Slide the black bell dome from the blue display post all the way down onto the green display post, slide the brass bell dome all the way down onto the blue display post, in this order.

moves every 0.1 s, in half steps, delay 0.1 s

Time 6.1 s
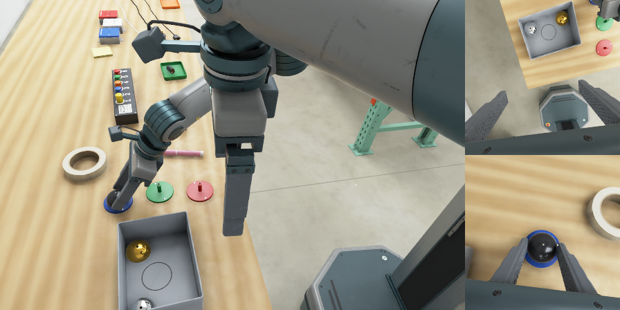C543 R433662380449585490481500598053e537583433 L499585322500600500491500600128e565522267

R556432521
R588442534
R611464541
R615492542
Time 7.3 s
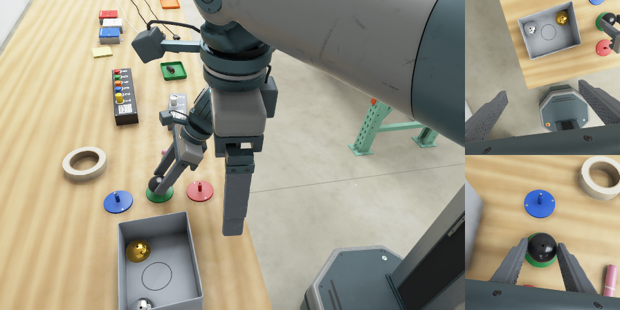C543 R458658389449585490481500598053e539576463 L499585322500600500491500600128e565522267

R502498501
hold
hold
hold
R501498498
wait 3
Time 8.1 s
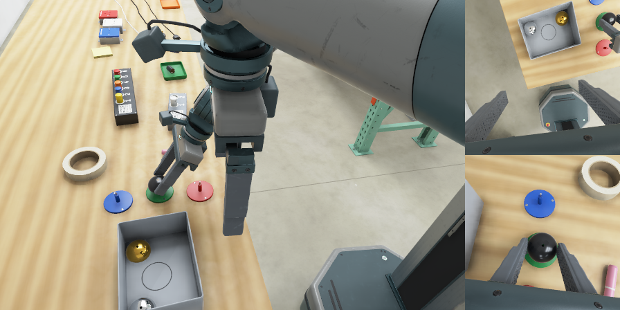C543 R458659389449585490481500598053e539577463 L499585322500600500491500600128e565522267

hold
R502500501
R502504501
R502508501
R502510501
R502512501
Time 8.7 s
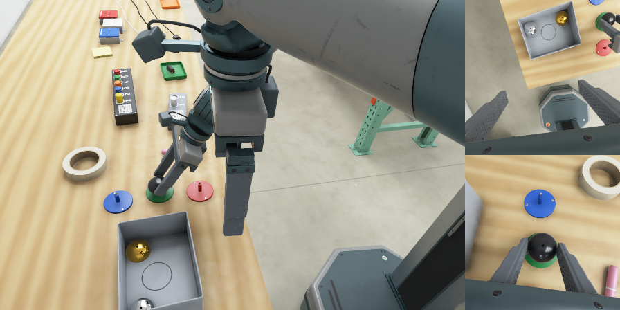C543 R458659389449585490481500598053e539577462 L499585322500600500491500600128e565522267

R502514499
R502514499
R504516501
R502514501
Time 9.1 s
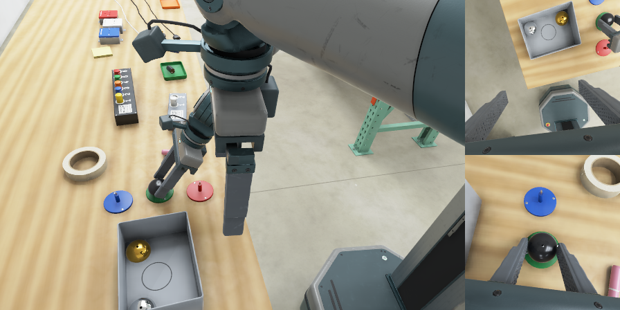C543 R458662389449585490481500598053e540578462 L499585322500600500491500600128e565522267

hold
hold
R504502501500500500515
hold
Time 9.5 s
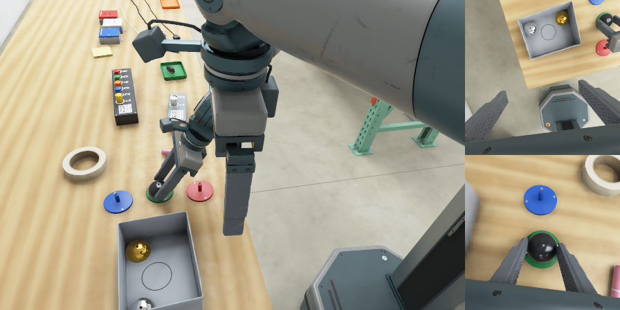C543 R457663389449585490481500598053e540579462 L499585322500600500491500600128e565522267

R502498501
R502478501 L508498486
R502450501 L516498465
R501418488 L524498440
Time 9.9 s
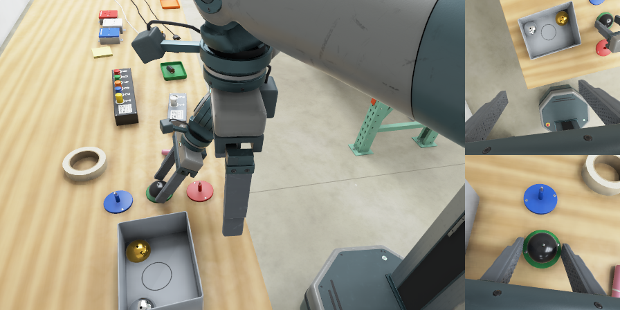C543 R458663389449585490481500598068e540579462 L499585322500600500491500600128e565522267

R501396469500500500495 L531498422
R498394437502498499500 L532498418
R495408409506494495496 L529498423
R491430387508492494500 L522498440
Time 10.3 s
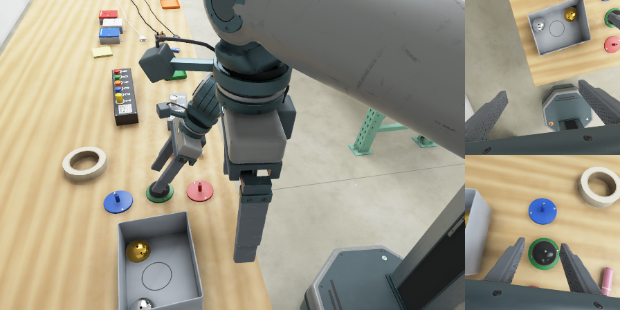C543 R457652387449585490481500598063e538572461 L502585314500600500491500600128e570523258

R490446372508492494496 L517498457
R489458366508492494500 L512498474e510500486
R490464364508492494495
R491476366508492494500
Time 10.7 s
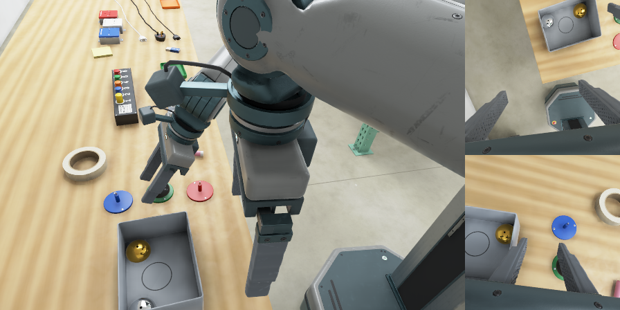C543 R455640366452588492477496597055e535566442 L506585303500600500491500600128e574524252

R495490369508492494500
R495520388507492496500
R497552412
R497576445502498501500
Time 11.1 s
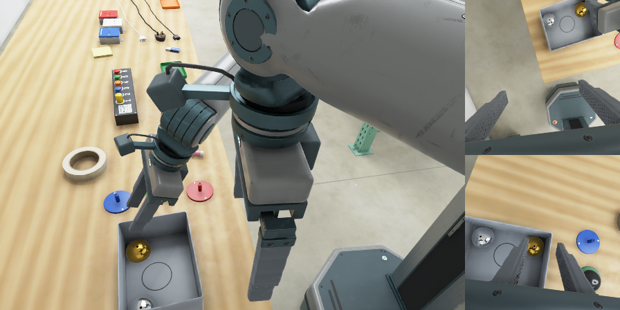C543 R453638345456590494472493596050e536566416 L506585303500600500491500600128e574524252

R500586473
R502578494
R502560501
R503538503
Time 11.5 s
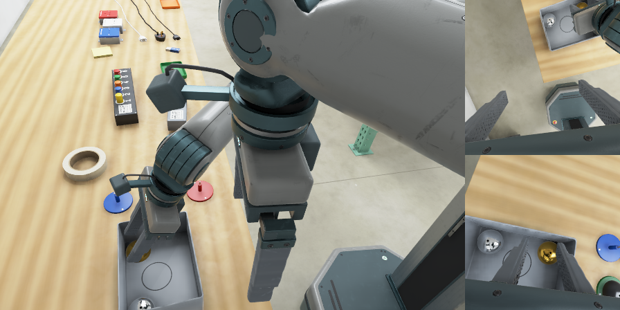C543 R453649338457590494471492595050e539575404 L506585302500600500491500600128e574524252

hold
hold
hold
hold
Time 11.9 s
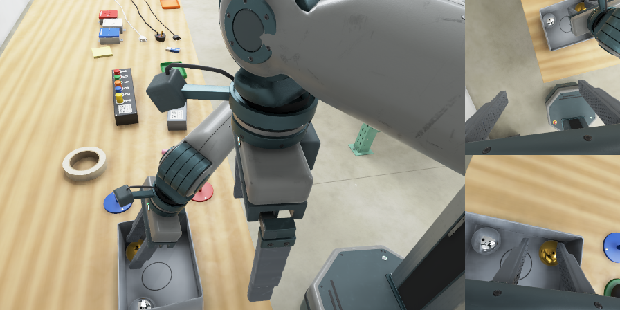C543 R453656338456590494471492595050e540578403 L506585303500600500491500600128e574524252

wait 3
R505496506 L505496504
L505496506
R504496507
hold
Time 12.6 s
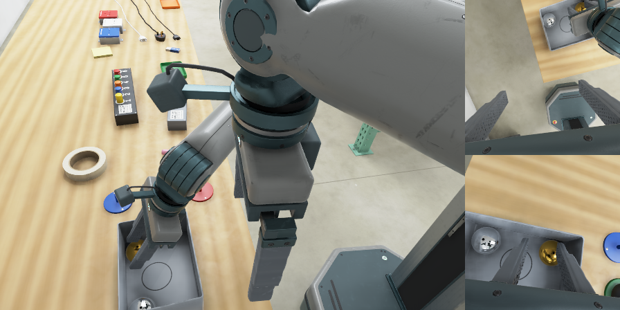C543 R453656338456590494471492595050e540578404 L506585303500600500491500600128e574524252

L503496503
hold
hold
R503498503
R495510509
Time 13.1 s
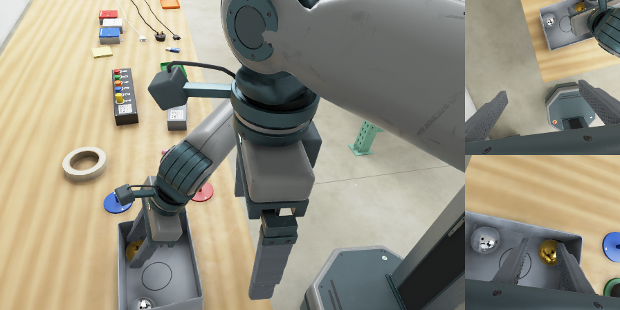C543 R453656339456590494471492595050e540578404 L506584303500600500491500600128e574524252

R489522516
R489526516
R495522509
R507512498
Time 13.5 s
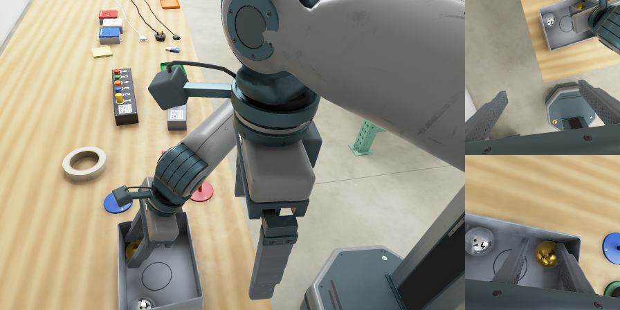C543 R451659340457590494471492595050e540579403 L506584303500600500491500600128e574524252

R517504484
R525498470
R533498460
R532498461
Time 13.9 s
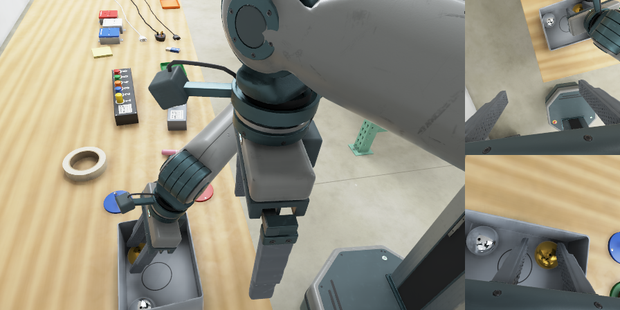C543 R453660337456590494471492595050e541581401 L506584303500600500491500600128e574523252

R528498469
R520498483498500501500
R511496497495500503500
R509494513490500505500
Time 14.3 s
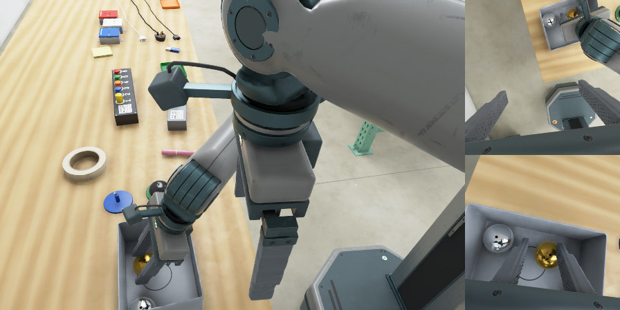C543 R456660332456590494471492595050e542580398 L506584303500600500491500600128e574524252

R507492525485498508518
R508490529485498510500
R509488528485498510500
hold
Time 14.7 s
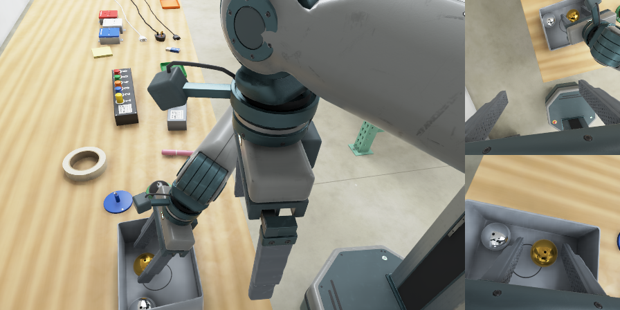C543 R457660335452587489471496596068e539579409 L506584303500600500491500600128e574524252

hold
hold
hold
hold
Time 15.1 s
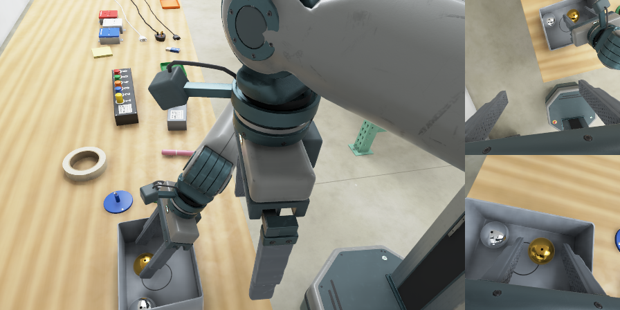C543 R458659336450585485471500596068e537579415 L506584303500600500491500600128e574524252

hold
R503510503
R503522503
R503530503
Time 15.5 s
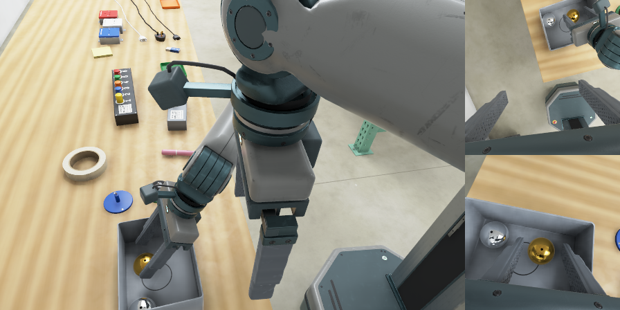C543 R458659337450585485471500596068e537579415 L506584303500600500491500600128e574524252

R503526503
R503516505
hold
hold
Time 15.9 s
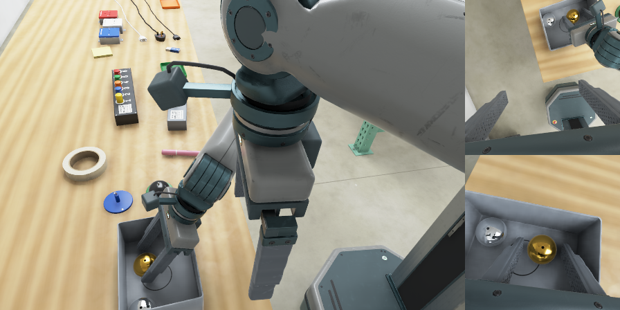C543 R458664337450585485471500596068e538582415 L506584303500600500491500600128e574524252

R503498503500500500496
hold
R503500503
hold
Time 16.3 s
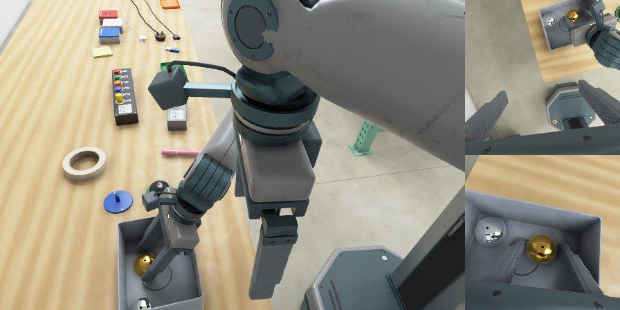C543 R458664337450585485471500596064e538582415 L506584303500600500491500600128e574524252

R503498503499500502460
R501498502499500502460
R501498502500500500490
R501498502500500500490
